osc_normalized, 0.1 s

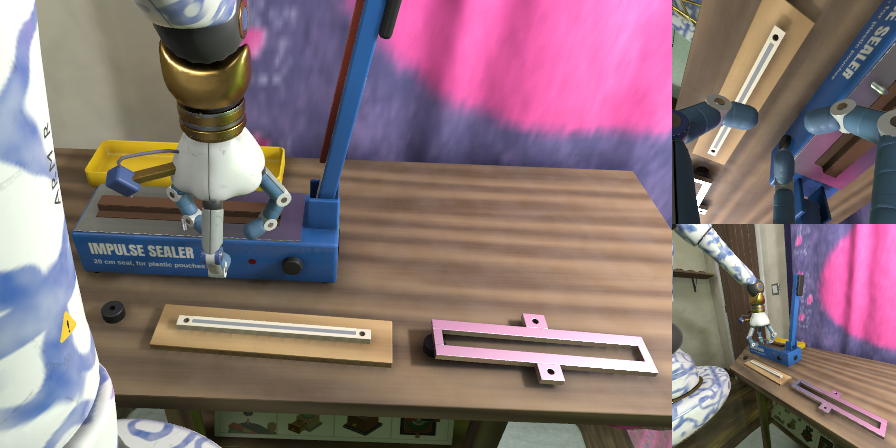R 397 23 104, 1 1 -100, 99 16 1, 40, tips 0 -31 133, 22 13 132, -23 14 132. Base. Camera -34 -162 527, 75 12 -65, 18 -98 3

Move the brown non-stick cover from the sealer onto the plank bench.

[0.107, 0.086, 0.016, 0.000, 0.000, 0.000, 0.48, 0.000, -0.002, -0.008, -0.025, -0.010, -0.016, 0.020, -0.018, -0.015, 0.000, 0.000, 0.000]
